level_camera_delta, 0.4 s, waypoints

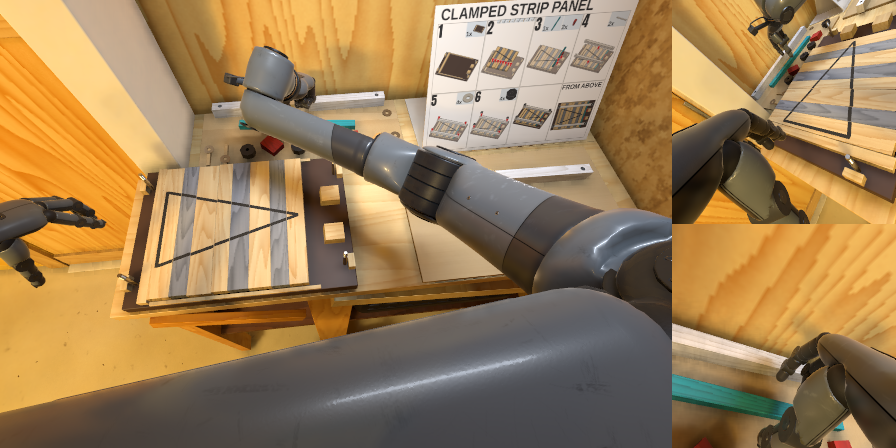R -95 565 585, -1 100 2, 34 -2 94, 37, tips 17 7 124, 26 77 125, 6 44 75, -13 40 67. L -442 487 201, 0 100 1, -44 1 -90, 96, tips 17 13 122, 29 -106 123, 6 -107 125, -18 -107 121. Base. Head -12 63. Camera 625, 0 89 45, 100 0 0

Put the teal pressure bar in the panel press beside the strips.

R501500500501500500482t500513500i500491500m500499499r500499499 L501499500 B500500500 E499499
